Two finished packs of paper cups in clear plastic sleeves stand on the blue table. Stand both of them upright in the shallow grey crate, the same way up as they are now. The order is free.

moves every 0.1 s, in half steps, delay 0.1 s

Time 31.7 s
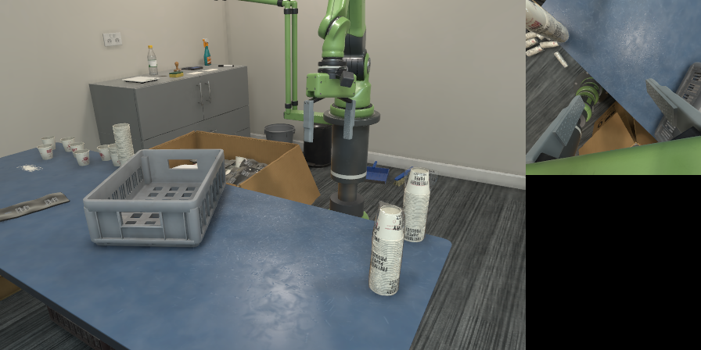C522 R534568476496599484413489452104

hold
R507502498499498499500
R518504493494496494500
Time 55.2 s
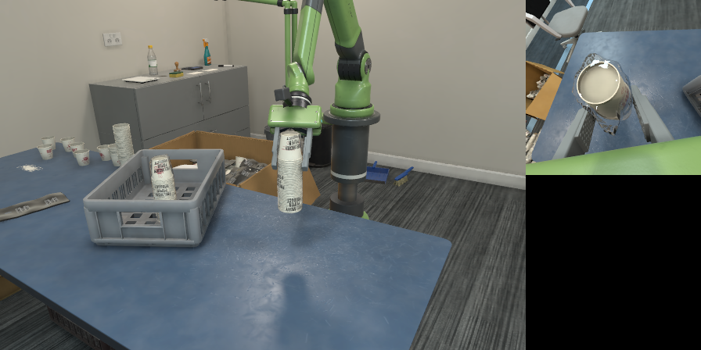C522 R507573442484569429402500522051

R409470573500526500500
R408470575500528500500
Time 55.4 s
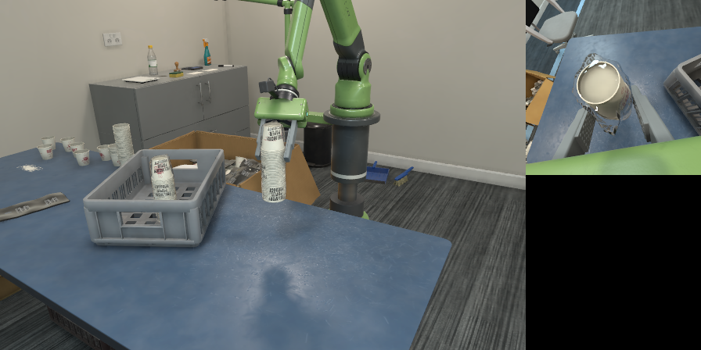C522 R498570449478569431405500530051

R408468575501530501500
R408470575501530501500
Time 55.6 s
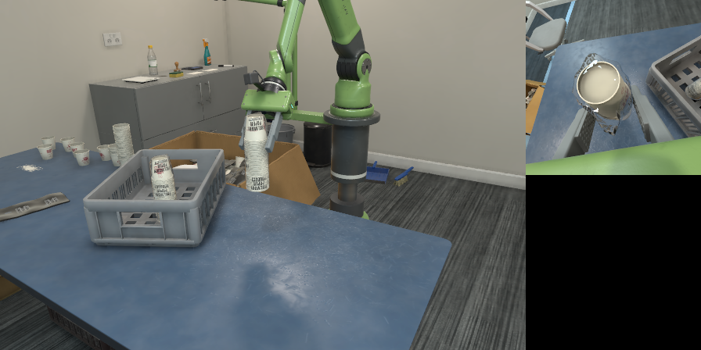C522 R488567457472569433408501540051

R408470575500532500500
R408474575500532500500
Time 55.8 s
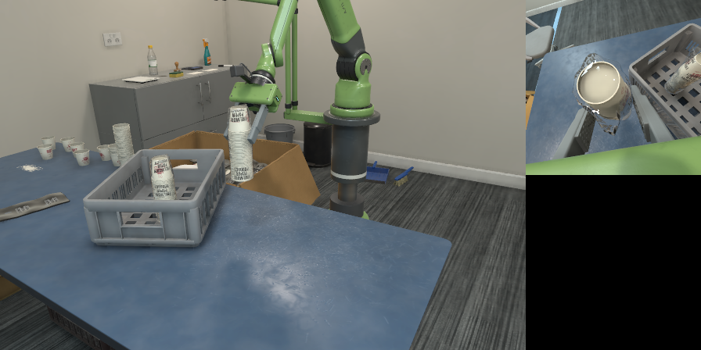C522 R479564465465569437413500549051

R408476575501532501500
R406482576501530501500
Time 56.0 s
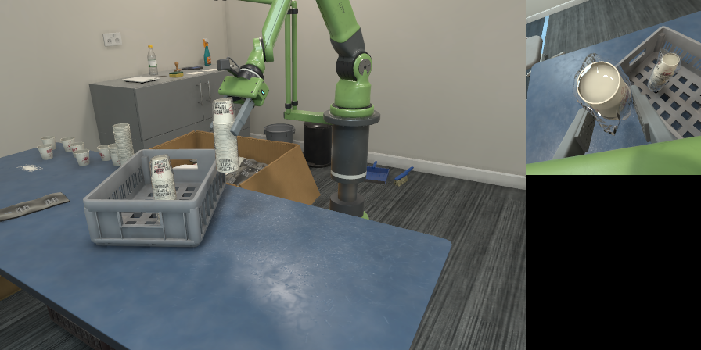C522 R470561473458569441419500559051

R406488576500530500500
R406500579500530500500
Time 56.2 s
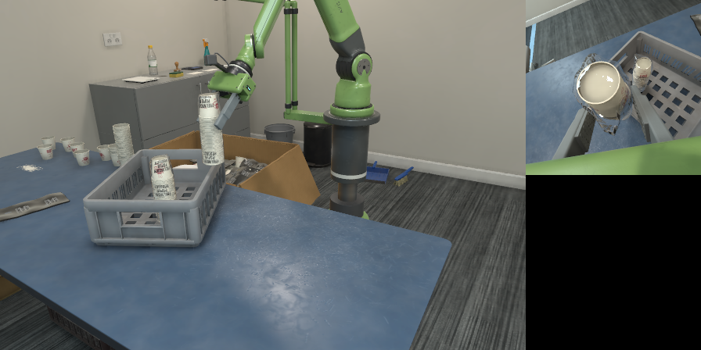C522 R460560481452569446426500567051

R411516575501528501500
R413534572501526501500
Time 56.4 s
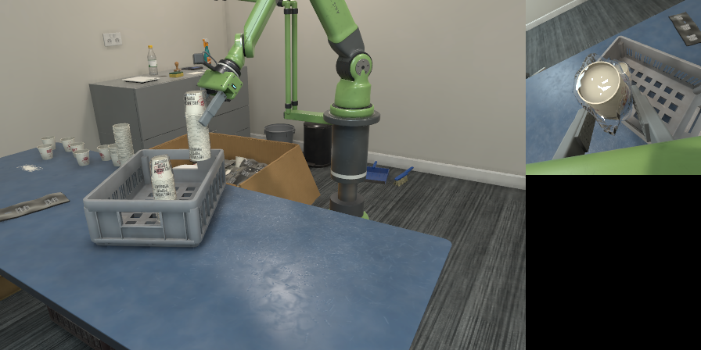C522 R451560489447569452433500574051

R424556563500524500500
R436576555500524500500
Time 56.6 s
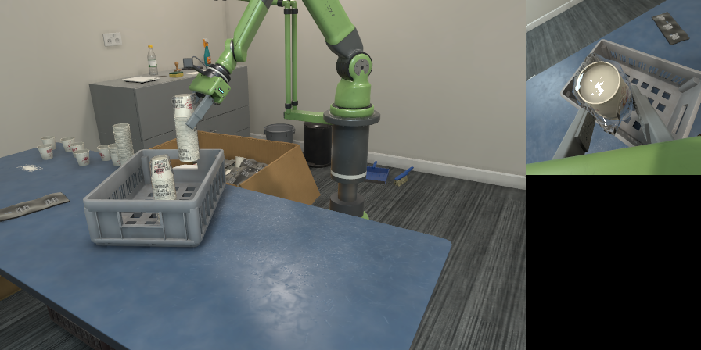C522 R442564496442569457440500580051

R454588539500520500500
R469592526501514501500
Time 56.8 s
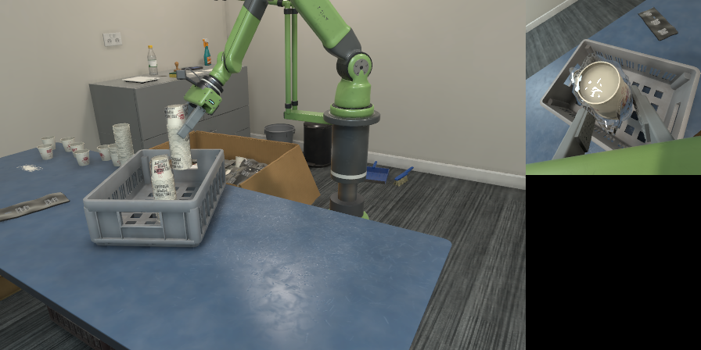C522 R436572501439569461447500585051

R483586514501508501500
R490574507
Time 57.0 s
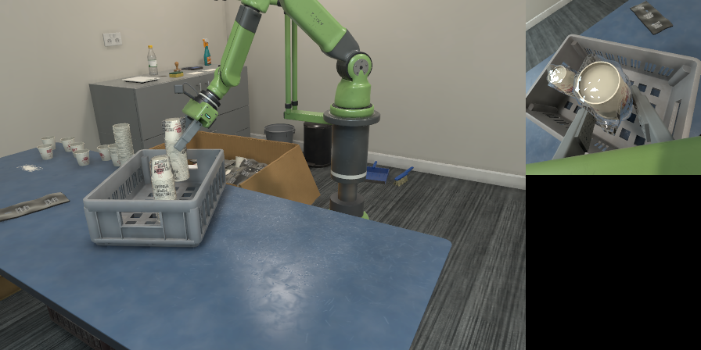C522 R433582503438569464450500587051

R496560504
R499548501
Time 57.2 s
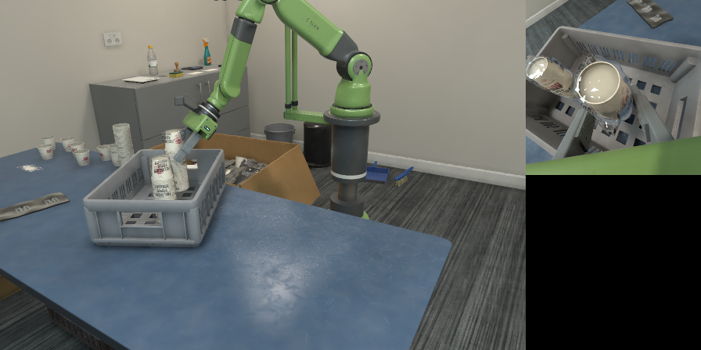C522 R432589504437569465451500587051

R500534500
R500520500
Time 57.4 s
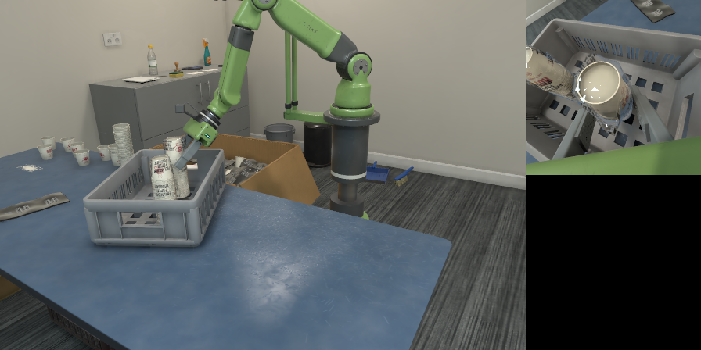C522 R432594504437569465451500587051

R500508500
hold
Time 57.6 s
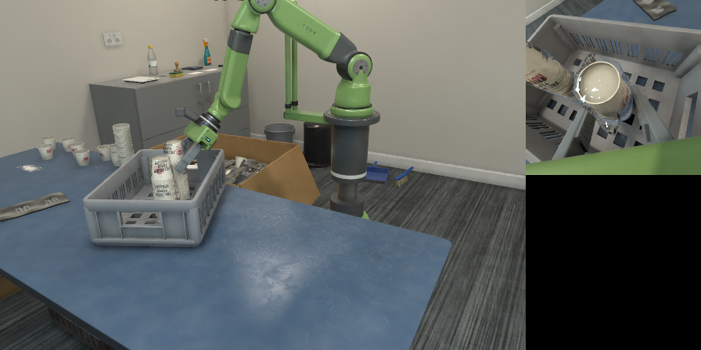C522 R432595504437569465451500587051

R501500499
hold
hold
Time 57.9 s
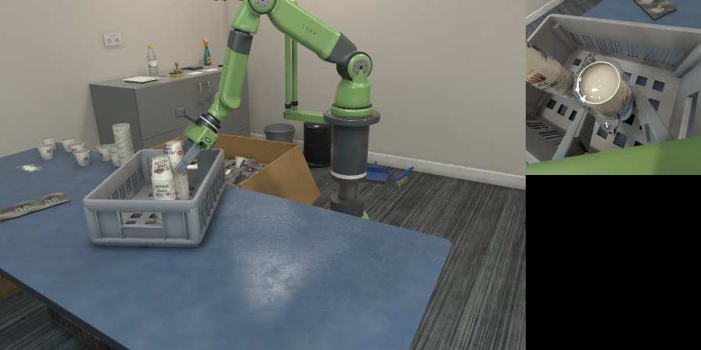C522 R432595504437569465451500587051

R500500500500500500517
hold
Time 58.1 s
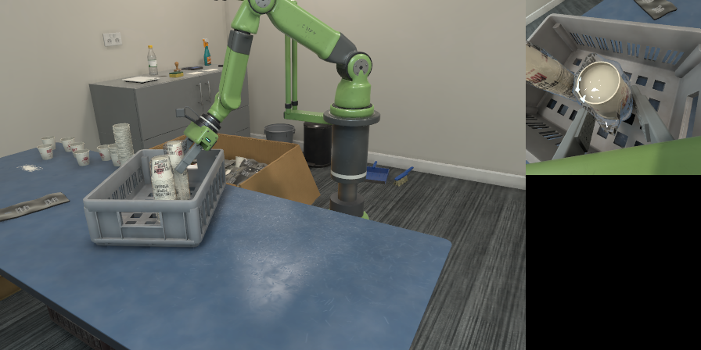C522 R432596504437569465451500587051

hold
hold
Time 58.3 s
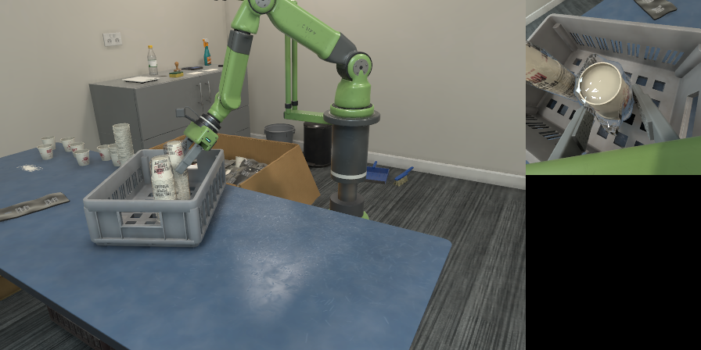C522 R432596504437569465451500587063

hold
hold
R503494503500500500510
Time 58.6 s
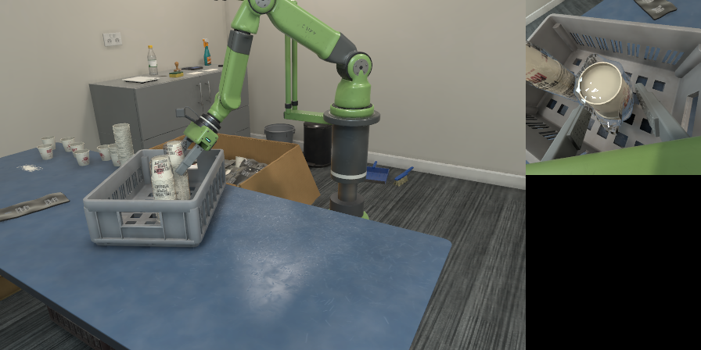C522 R432596504437569465451500587068

R511486506
R524470512
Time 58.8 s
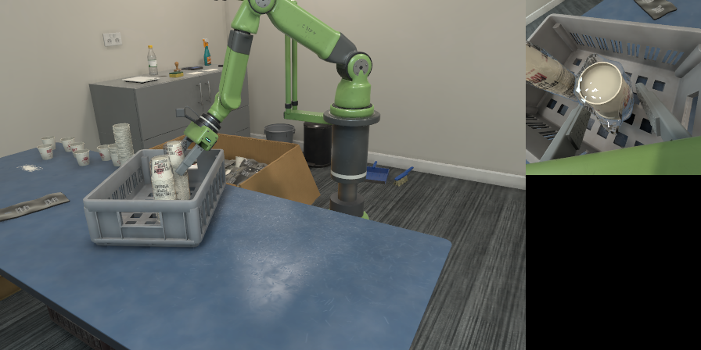C522 R432595504437569465451500587075

R538450521
R547432529
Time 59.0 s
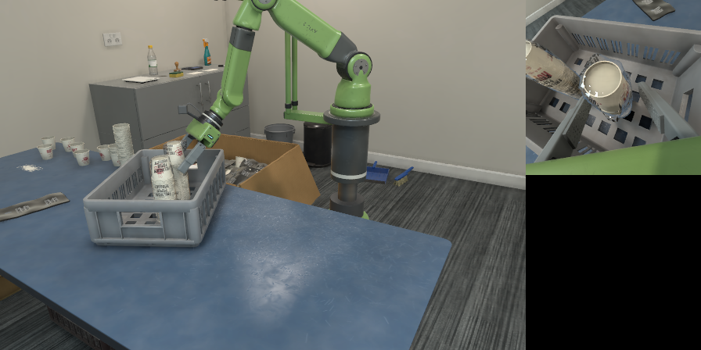C522 R435592505437569465451500587078

R551422530
R553418529500500500526
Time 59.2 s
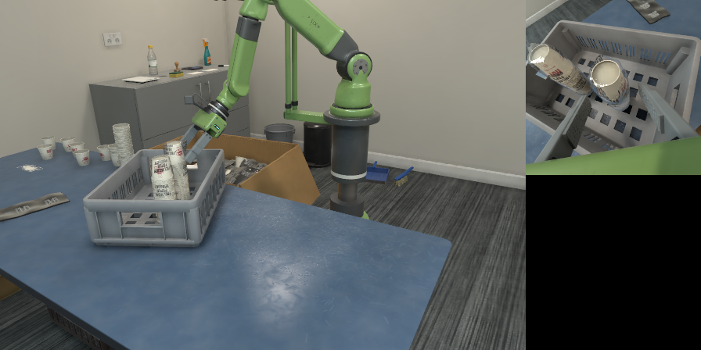C522 R439586508437569465451500587078

R551418528
R543430525
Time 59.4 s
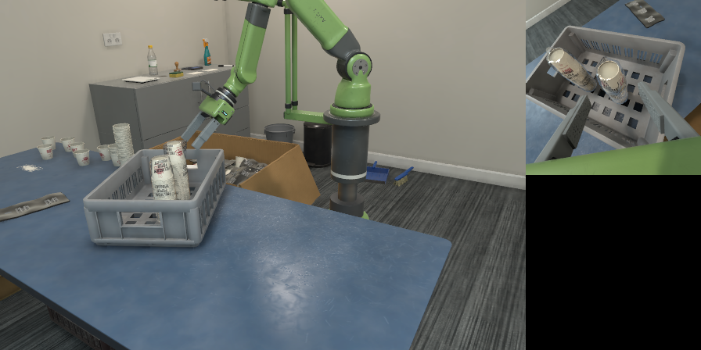C522 R445577511437569465451500587078

R529450517
R516470510
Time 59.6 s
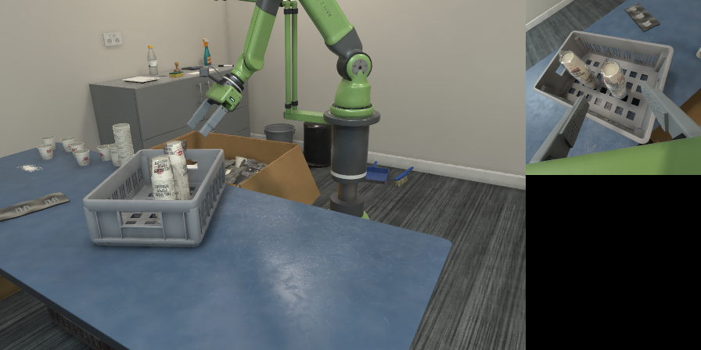C522 R450569514437569465451500587092

R507486504
hold
